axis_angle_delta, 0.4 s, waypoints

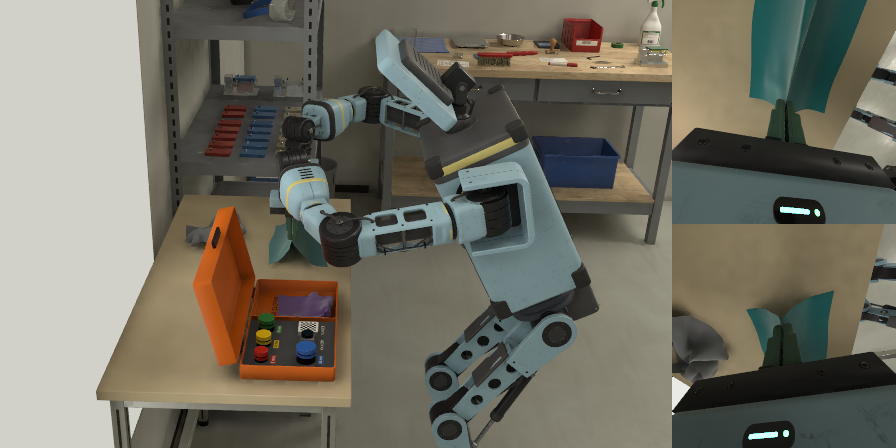R 523 -216 82, -1 14 -99, -100 -2 1, 2. L 524 3 82, 0 -13 -99, -100 -2 0, 2. Base. Camera 379 2057 1052, 1 -91 -41, -100 -3 3

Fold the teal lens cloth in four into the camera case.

right position: 0.4 0.7 5.0; rotation: 0.01 -0.15 -0.99 3.2; gripper: 0.0
left position: 1.3 0.7 5.0; rotation: -0.01 0.00 -1.00 2.9; gripper: 0.0
base: 0.0 0.0 0.0
